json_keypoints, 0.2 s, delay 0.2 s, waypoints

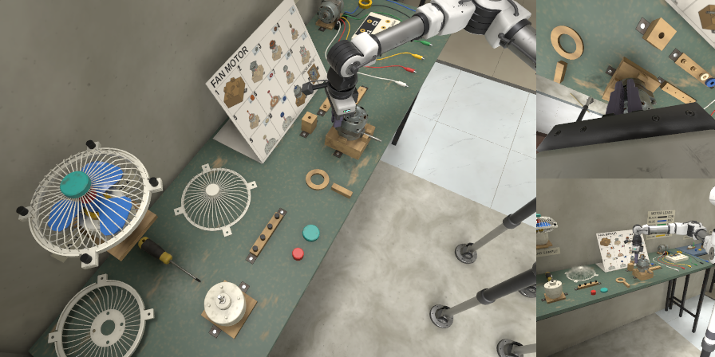R 771 112 112, -1 -1 -100, 70 -72 0, 8. Base. Camera 548 732 913, 31 -39 -87, -84 -53 -6
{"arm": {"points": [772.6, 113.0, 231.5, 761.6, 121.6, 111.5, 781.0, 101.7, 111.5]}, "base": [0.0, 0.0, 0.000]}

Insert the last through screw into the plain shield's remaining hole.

{"arm": {"points": [771.2, 112.2, 230.8, 759.6, 123.6, 110.7, 783.3, 99.5, 110.9]}, "base": [0.3, -0.2, 0.000]}
